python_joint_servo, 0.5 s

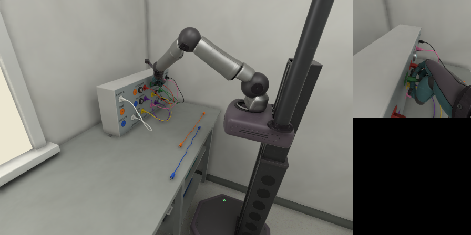R joints -14 60 -43 76 -7 22 110, 719 -226 1065, 53 -4 -84, -6 -100 1, 1, tips 14 36 106, 18 59 108, 6 45 63, -10 44 55, -22 42 51. Torso joints 818. Base. Camera 73 862 1455, 34 -82 -45, -91 -40 4
arm.servo_j([-0.241, 1.055, -0.746, 1.324, -0.125, 0.382, 1.918])
arm.gripper.move(0.001)
arm.move_thumb(0.014, 0.036, 0.106)
arm.move_index(0.018, 0.059, 0.108)
arm.move_middle(0.006, 0.045, 0.063)
arm.move_ring(-0.010, 0.044, 0.055)
arm.move_little(-0.022, 0.042, 0.051)
torso.move(0.818)
base.move(0.000, 0.000, 0.000)

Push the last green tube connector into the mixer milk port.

arm.servo_j([-0.230, 1.102, -0.735, 1.217, -0.112, 0.434, 1.927])
arm.gripper.move(0.000)
arm.move_thumb(0.022, 0.063, 0.085)
arm.move_index(0.025, 0.031, 0.086)
